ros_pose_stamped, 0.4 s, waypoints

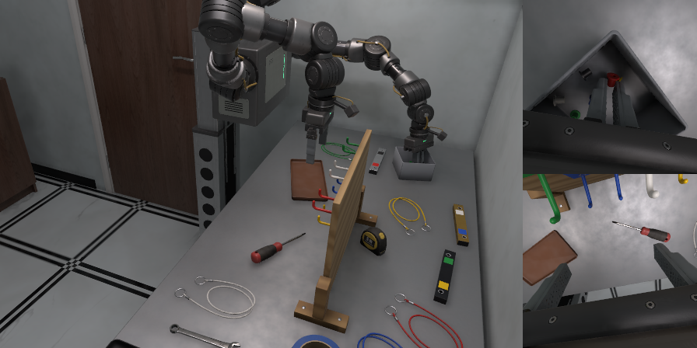R 410 -424 292, 0 0 -100, 0 -100 0, 110. L 683 80 37, 17 -11 -98, -57 -82 0, 9. Base. Camera 638 -1408 814, -31 80 -52, 93 38 2
right_pose: {position: {x: 0.4097, y: -0.4241, z: 0.2924}, orientation: {x: -1.000, y: 0.000, z: 0.000, w: 0.000}}
right_gripper: {position: 0.1100}
left_pose: {position: {x: 0.6833, y: 0.0803, z: 0.0371}, orientation: {x: 0.950, y: -0.296, z: 0.098, w: 0.029}}
left_gripper: {position: 0.0095}
base: {forward: 0.0000, left: 0.0000, turn_left: 0.000}

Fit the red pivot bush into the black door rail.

right_pose: {position: {x: 0.4095, y: -0.4240, z: 0.2927}, orientation: {x: -1.000, y: 0.000, z: 0.000, w: 0.000}}
left_pose: {position: {x: 0.6472, y: 0.0916, z: 0.0353}, orientation: {x: 0.905, y: -0.414, z: 0.089, w: 0.042}}
left_gripper: {position: 0.0090}
